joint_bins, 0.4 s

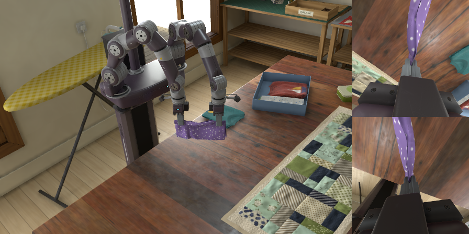R joints -30 22 28 110 0 20 -13, 350 -22 205, 1 1 -100, 68 -74 0, 4. L joints -11 33 30 80 0 37 -127, 491 105 205, 0 -1 -100, -67 74 -1, 5. Torso joints 825. Base. Camera 1502 -876 1214, -67 48 -56, 63 77 -9

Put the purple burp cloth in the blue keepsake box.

127 128 128 128 127 128 129 14 129 127 128 129 128 128 127 17 128 126 139 127
